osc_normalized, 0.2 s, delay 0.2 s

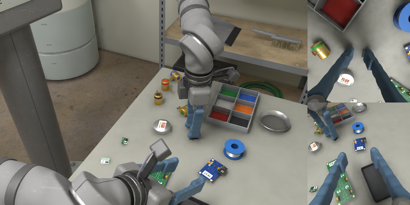R 695 -78 94, 12 84 -53, 99 -14 0, 54. L 607 115 21, 0 0 -100, 67 -75 0, 24. Camera 878 -421 613, -46 61 -65, 80 59 -1

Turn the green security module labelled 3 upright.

[0.000, 0.000, 0.000, 0.000, 0.000, 0.000, 0.14, 0.011, -0.014, -0.003, 0.000, 0.000, 0.000, 0.62]
